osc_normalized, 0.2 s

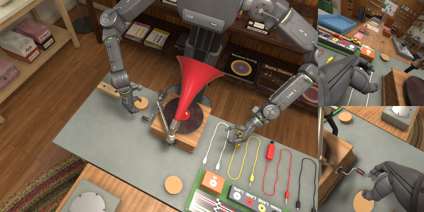R 495 -142 119, -55 28 -79, 83 3 -56, 36, tips 13 15 104, 20 64 105, 6 64 105, -8 34 55, -18 32 50. L 459 306 146, 23 -84 -50, -88 -39 25, 30, tips 13 -18 104, 20 -61 106, 6 -60 105, -8 -34 55, -18 -33 50. Base. Camera 938 162 989, -48 -21 -85, -44 90 3

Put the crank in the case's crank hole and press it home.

done
